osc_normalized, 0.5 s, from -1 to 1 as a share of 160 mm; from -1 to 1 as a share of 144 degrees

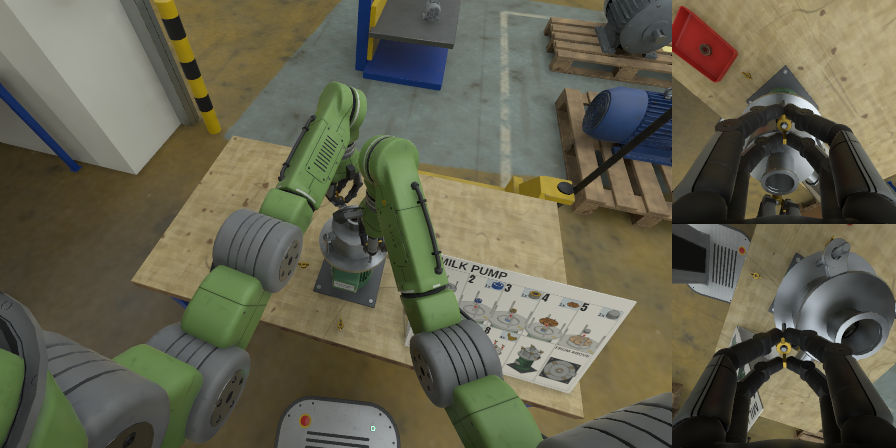R 473 -42 1035, 0 0 -100, 95 32 0, 0, tips 18 -8 146, 18 7 146, -18 8 146, -18 -7 146. L 602 46 1035, 0 0 -100, 61 -79 0, 0, tips 19 6 146, 18 -8 147, -18 -6 146, -18 9 146. Base. Head 6 56. Camera 105 7 1647, 56 5 -83, 10 -100 0

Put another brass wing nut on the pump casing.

[0.004, 0.001, -0.001, 0.001, -0.001, -0.379, 1.00, 0.000, 0.000, 0.000, 0.000, 0.000, 0.000, 0.000, 0.000, 0.000, 0.000, 0.000, 0.000, 0.002, -0.009, -0.001, 0.001, 0.000, -0.425, 1.00, 0.000, 0.000, 0.000, 0.000, 0.000, 0.000, 0.000, 0.000, 0.000, 0.000, 0.000, 0.000, 0.000, 0.000, 0.000, 0.000, 0.000]
